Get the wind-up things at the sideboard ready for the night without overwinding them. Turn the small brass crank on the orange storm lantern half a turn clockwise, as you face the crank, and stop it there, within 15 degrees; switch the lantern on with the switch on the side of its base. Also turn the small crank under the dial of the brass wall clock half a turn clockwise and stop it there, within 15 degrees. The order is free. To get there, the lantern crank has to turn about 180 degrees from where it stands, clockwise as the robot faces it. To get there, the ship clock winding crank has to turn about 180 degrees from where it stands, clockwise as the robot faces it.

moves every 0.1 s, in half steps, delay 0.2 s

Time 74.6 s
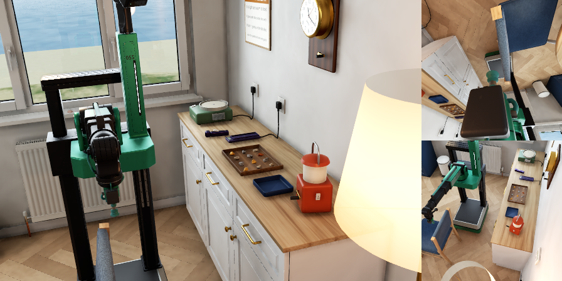C521 R424651509500600500404500472040e417607532

hold
R508498509501500499500
R518492522501500496500
R535486542502500490500
R551482559503500486500
R565478573506500483500
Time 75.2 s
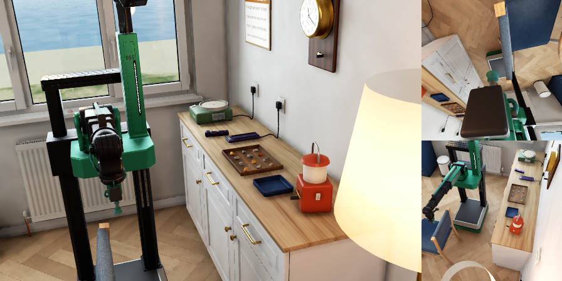C521 R427649512502600501404502472040e418606534

R575474586507500479500
R580472595506500477500
R582472596508500476500
R582472594508500476500
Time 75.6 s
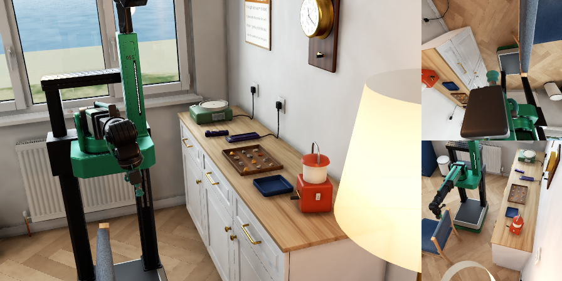C521 R442644529516599505405517473040e424603547

R583472595508500476500
R584470596508500473500
R583470595508500473500
R580470595508500476500
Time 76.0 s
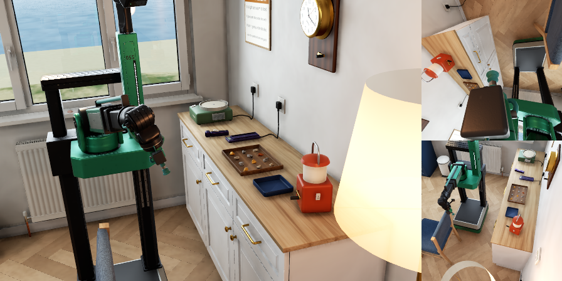C521 R460638550533594510410534474040e432600565

R579470593508500476500
R582468596508500473500
R582468596508500473500
R579468593508500473500
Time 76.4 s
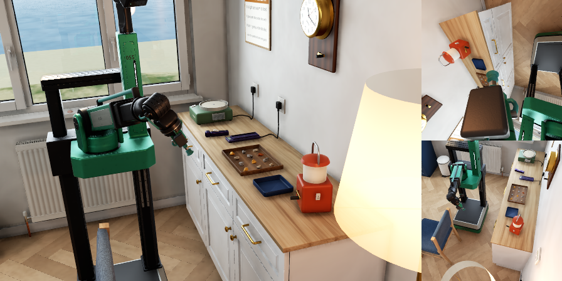C521 R478632571549586514417551476040e439598581

R582466596508500473500
R580466595508498476500
R579466593508498476500
R580466595508500473500
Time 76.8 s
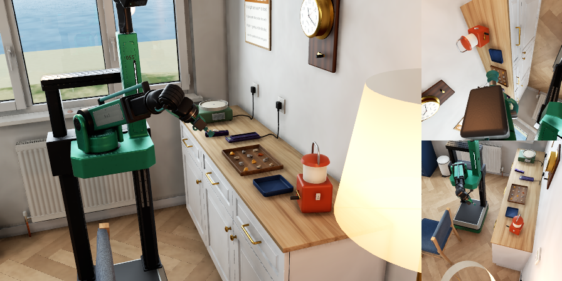C521 R495625592564574518429567480040e447597598

R579466596506500475500
R580464598508500476500
R580464595508500476500
R579462596508500476500
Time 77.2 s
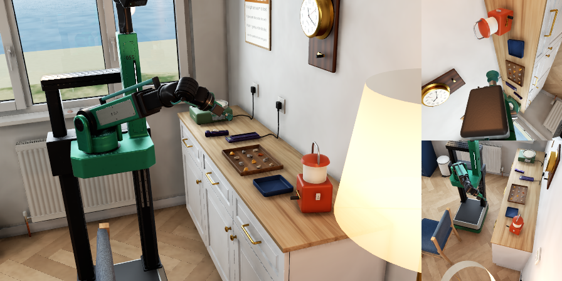C521 R513617613576561522442579483040e456596614

R576464593508500476500
R577462595508500476500
R580462598506500477500
R580462598506500477500
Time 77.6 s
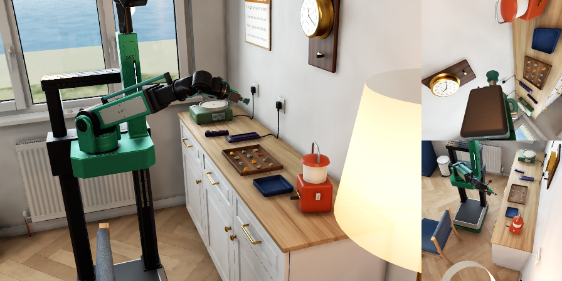C521 R530609634586545525456589488040e466596630

R579462596506498477500
R577462595505498479500
R577464595506500480500
R579464596506500480500
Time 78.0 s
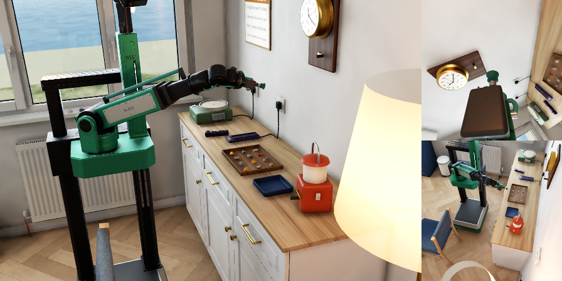C521 R547601655592530527471595492040e479595647

R579462596506500480500
R579462596505500482500
R577464595506500483500
R579464593505498485500
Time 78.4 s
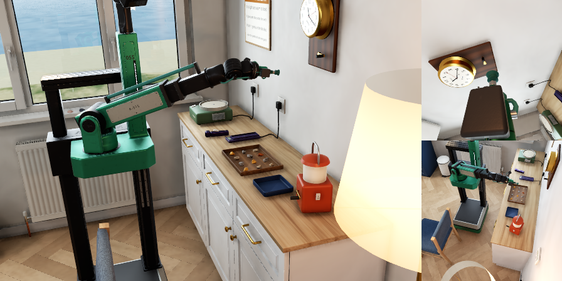C521 R564593676595516527485599496040e493594664

R580464592505498485500
R577466589503500486500
R573470582502500490500
R562476568503500494500
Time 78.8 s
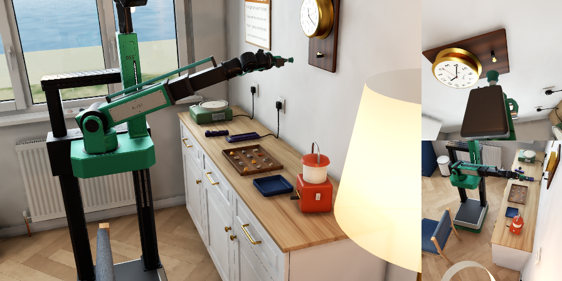C521 R582585696596504528496600499040e509591680

R549482548
R535488533
R522492520
R511496512
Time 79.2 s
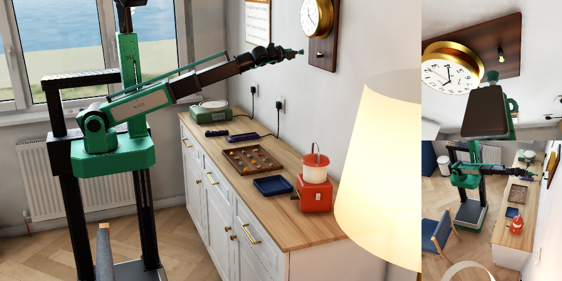C521 R594580710596500528500600500040e523588693

R506498506
hold
R501500499
hold
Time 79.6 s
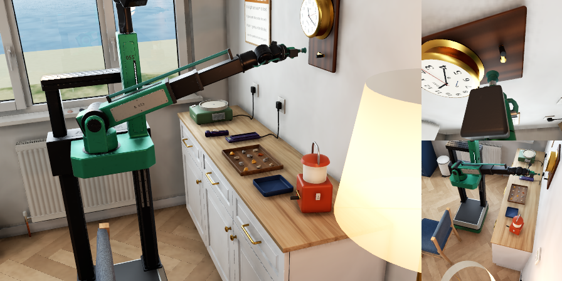C521 R597580712596500528500600500040e527587696

hold
R503498500
R518498505
R534500509
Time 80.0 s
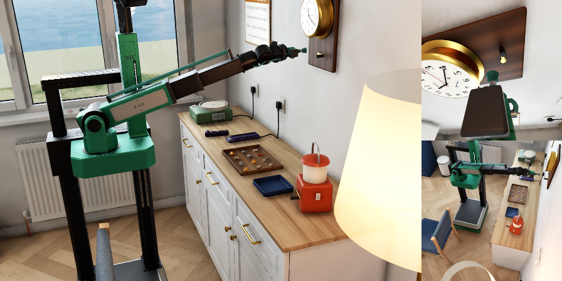C521 R597580712596500528500600500040e527587696

R544502511
R545500509
R544502508
R538504505
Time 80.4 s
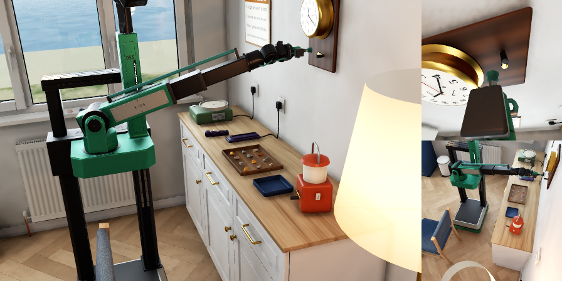C521 R604580714596500528500600500040e533587697

R527512499
R517518492497500500500
R510526490
R504532490
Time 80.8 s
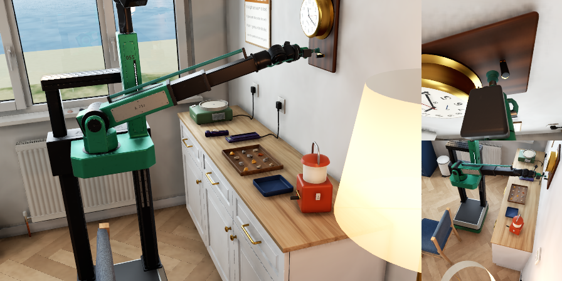C521 R612582714596500528500600500040e541588698

R501538496
R499540504
R495538515
R494532520
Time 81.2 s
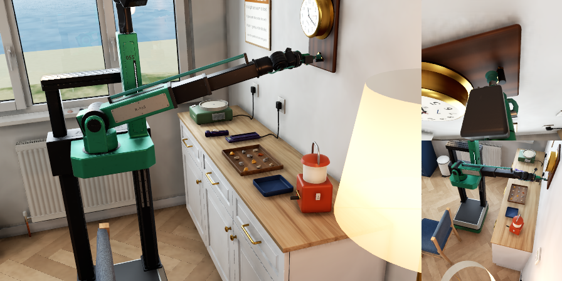C521 R613589713596500528500600499040e542593697

R492528524
R492524530
R489514535
R488506539
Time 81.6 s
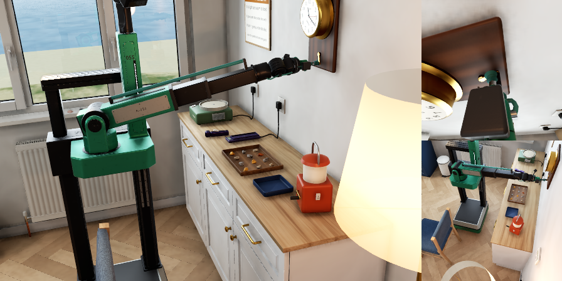C521 R611596717596500528500600499040e541600700

R489498538
R489490538
R489482532
R491478528
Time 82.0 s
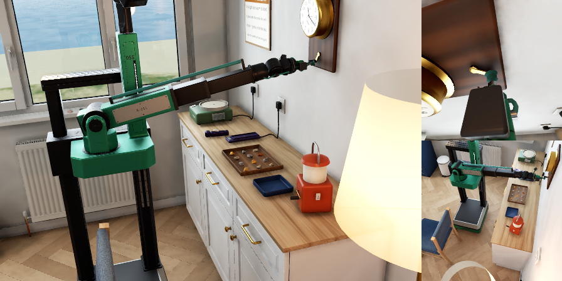C521 R609597726596500528500600499040e539602707

R494480523
R495482515
R497486506
R499492501
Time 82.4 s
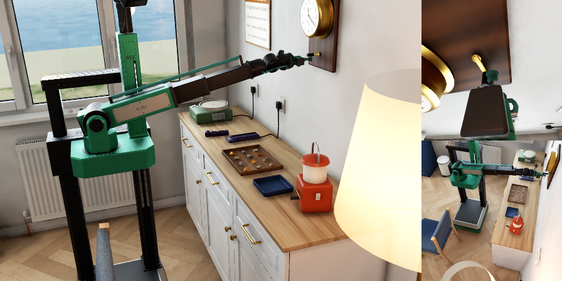C521 R608592731596500528500600499040e537598712

R500496503
hold
hold
hold
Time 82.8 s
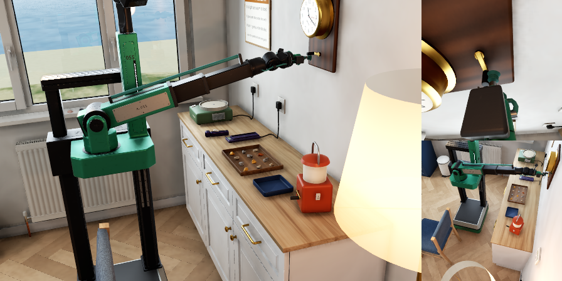C521 R607591732596500528500600499040e537596713

R483502494
R466506488
R458506482501502501500
R458508479
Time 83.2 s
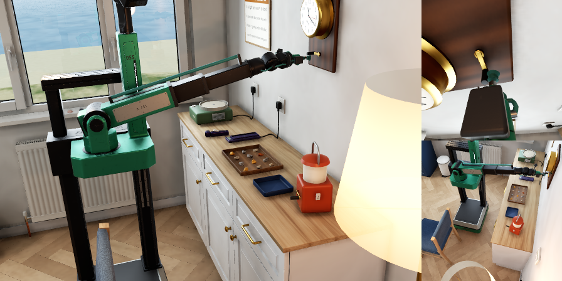C521 R605592731596500528500600499040e536597713

R461522468499502504500
R464538454498504507500
R463556436498506510500
R462572420498506513500
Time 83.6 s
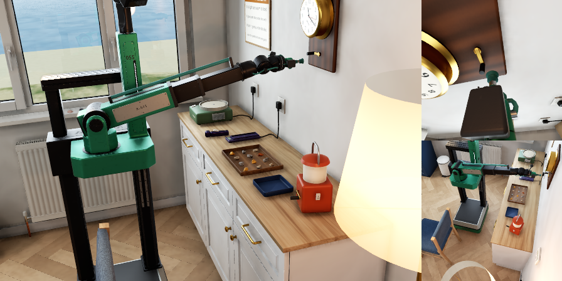C521 R597595725596503526498600499040e527599709

R464580413500506514500
R466580413498508516500
R468582412498508516500
R468582412497508514500
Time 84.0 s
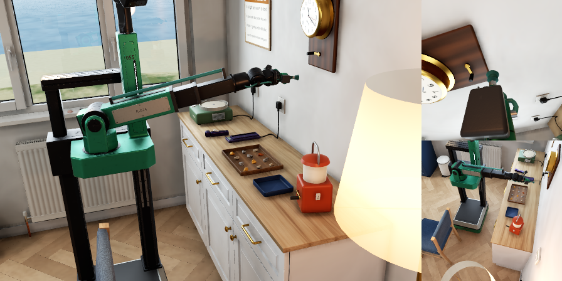C521 R588611708597512522488599499040e518608697

R466584410497508514500
R466580410498508516500
R465584409498510516500
R466582410498508516500
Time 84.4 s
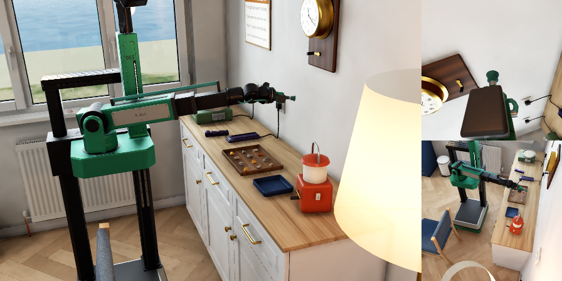C521 R581629689596522516478597498040e511619683

R464582410498508516500
R462582409497508514500
R462580412498508513500
R462580412498508513500
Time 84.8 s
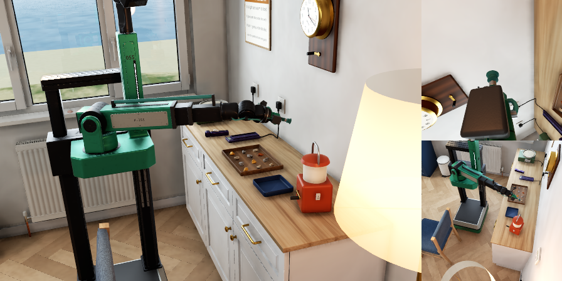C521 R573647669594533510467594498040e504630668

R461580410498508513500
R462578412498506513500
R462580412498506513500
R464582413498506513500
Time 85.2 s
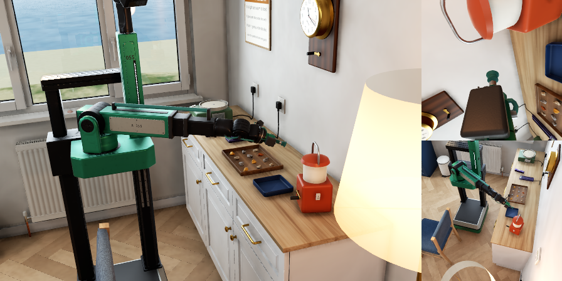C521 R565665649591542505458591499040e498642654

R469576419498506510500
R476568429498504507500
R484556443
R494544459
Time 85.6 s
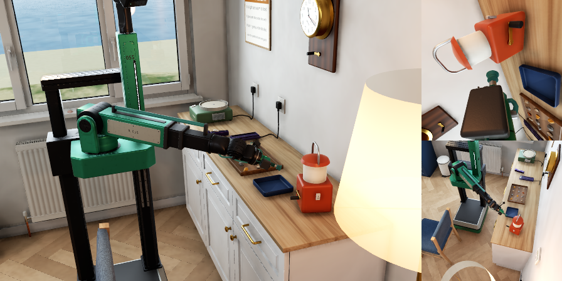C521 R558682631588548501452588500040e493653640

R500528475
R503518486
R503510494
R503504497
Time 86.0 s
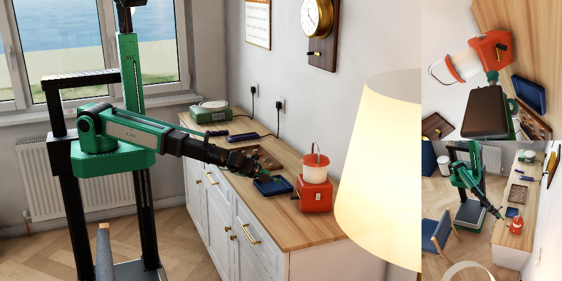C521 R557690623587549500451587500040e492661632

hold
hold
hold
R516508499
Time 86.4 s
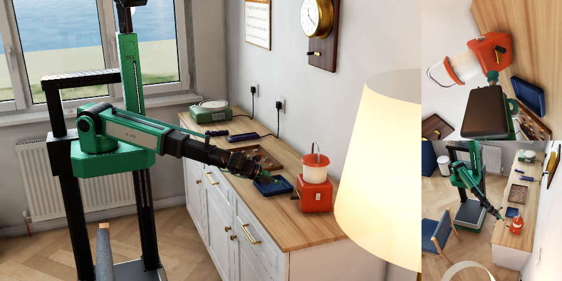C521 R557691622587549500451587500040e493662632

R531518498
R540524498500502503500
R541524499
R537524498
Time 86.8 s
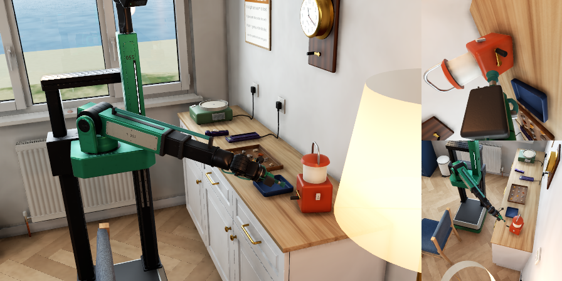C521 R562694622587550500450587500040e496664631

R531524495
R523522492
R516522490
R509528489
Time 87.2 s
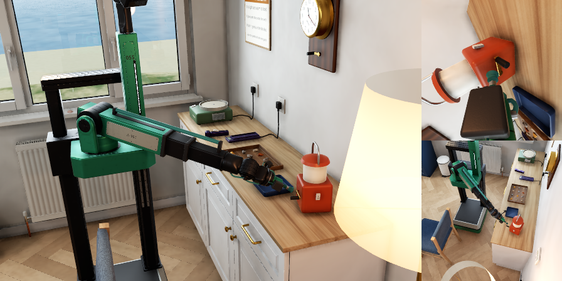C521 R569699622586550500450586500040e504668631

R503534489
R500536494
R499538501
R500536508
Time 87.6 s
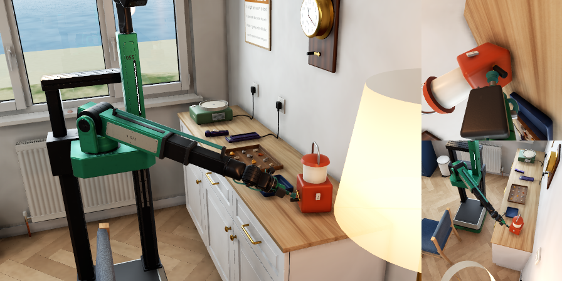C521 R571706619586550499450586500040e507674629

R500536514
R500532520
R501528527
R501524533
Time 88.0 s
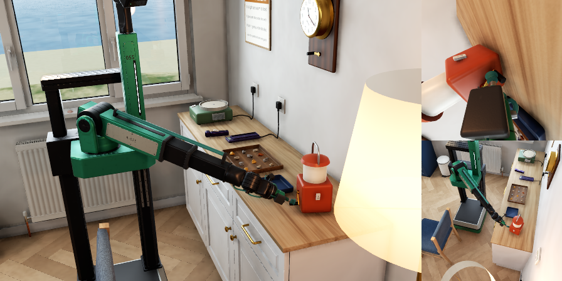C521 R571713622586550499450586501040e507680630

R501516535
R499508537
R498502538
R499496540
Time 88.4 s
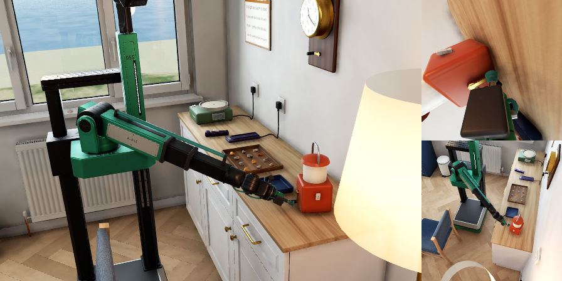C521 R571718628586550499450586501040e507685635

R499490537
R501482533
R501476530
R501474524
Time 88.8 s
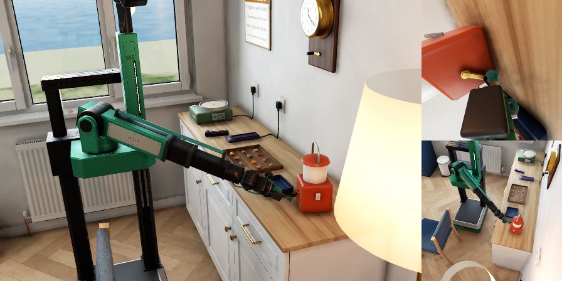C521 R571716637586550499450586501040e506684642

R495476518
R481488510
R466500502
R459502495
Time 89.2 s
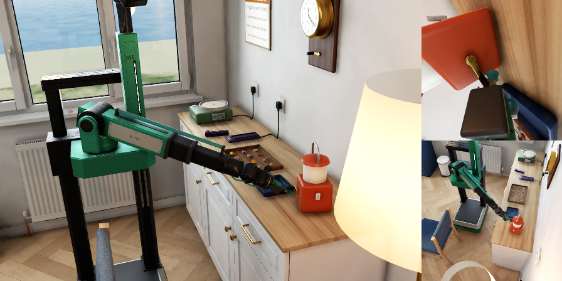C521 R570711641586550499450586500040e506680647

R461498488
R467492468500494500500
R476486446500486497500
R489478425501474496500
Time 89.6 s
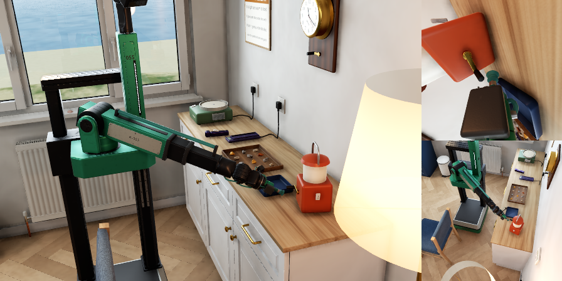C521 R562711640586550500450586500040e498679647

R503474414501466496500
R517474411501464496500
R531476414501464496500
R545478423501466496500
